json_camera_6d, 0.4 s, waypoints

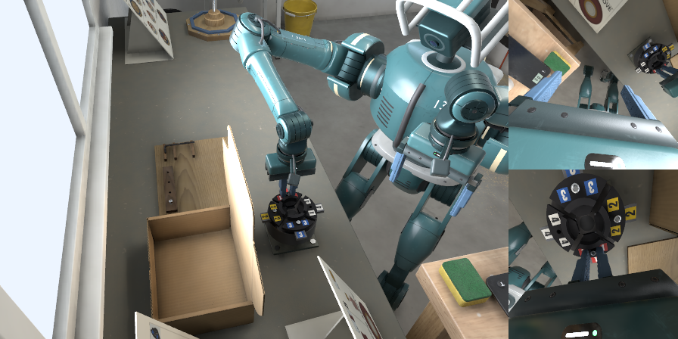R 84 55 1026, -1 70 72, -98 15 -16, 14. L 313 39 748, -2 70 71, -74 -49 46, 110. Base. Camera 878, 2 -70 -71
{"right": {"position": [0.084, 0.055, 1.026], "rotation": [0.219, 0.699, -0.681, -0.976, 0.151, -0.158], "gripper": 0.014}, "left": {"position": [0.313, 0.039, 0.748], "rotation": [-0.676, 0.517, -0.526, -0.737, -0.491, 0.465], "gripper": 0.110}, "base": [0.000, 0.000, 0.000]}

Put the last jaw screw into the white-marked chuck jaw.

{"right": {"position": [0.083, 0.052, 1.022], "rotation": [0.218, 0.699, -0.681, -0.976, 0.149, -0.159], "gripper": 0.024}, "left": {"position": [0.313, 0.039, 0.748], "rotation": [-0.676, 0.517, -0.526, -0.737, -0.491, 0.465], "gripper": 0.110}, "base": [0.000, 0.000, 0.000]}
